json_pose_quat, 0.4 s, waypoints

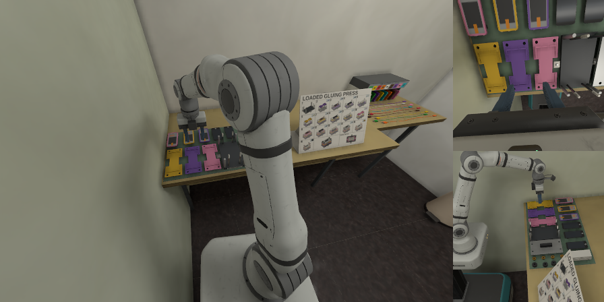R 535 228 1008, 0 0 -100, 10 -99 0, 56. Camera 3 141 1456, 70 -7 -72, -10 -99 0
{"arm": {"position": [0.535, 0.228, 1.008], "rotation": [0.001, -0.999, -0.050, 0.001], "gripper": 0.056}}

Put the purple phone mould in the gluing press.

{"arm": {"position": [0.540, 0.262, 0.910], "rotation": [0.002, -0.999, -0.050, 0.000]}}
